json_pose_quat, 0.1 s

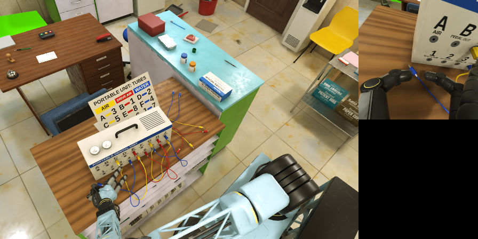R 683 342 52, 76 -26 -60, -19 -96 19, 25, tips 0 -25 158, 30 126 156, 0 23 160, -30 125 157. Base. Camera 147 449 1303, 36 -47 -80, -70 -71 9
{"arm": {"position": [0.683, 0.342, 0.052], "rotation": [0.127, 0.893, -0.043, 0.430], "gripper": 0.025, "thumb": [0.000, -0.025, 0.158], "index": [0.030, 0.126, 0.156], "middle": [0.000, 0.023, 0.160], "ring": [-0.030, 0.125, 0.157]}, "base": [0.000, 0.000, 0.000]}

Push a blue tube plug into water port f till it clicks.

{"arm": {"position": [0.683, 0.343, 0.050], "rotation": [0.117, 0.894, -0.047, 0.430], "index": [0.030, 0.127, 0.155]}}
